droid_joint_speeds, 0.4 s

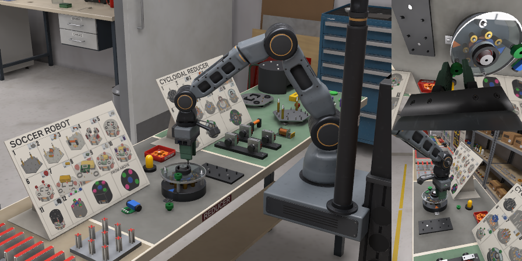R joints -28 23 106 0 52 -166, 449 203 107, -1 -1 -100, -24 97 0, 24. Torso joints 490. Base. Camera -544 1677 899, 51 -78 -37, -84 -54 -2

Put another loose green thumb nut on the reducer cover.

[0.00, 0.02, -0.01, 0.00, -0.02, 0.00, 0.80, 0.000, 0.000, 0.000, 0.000]
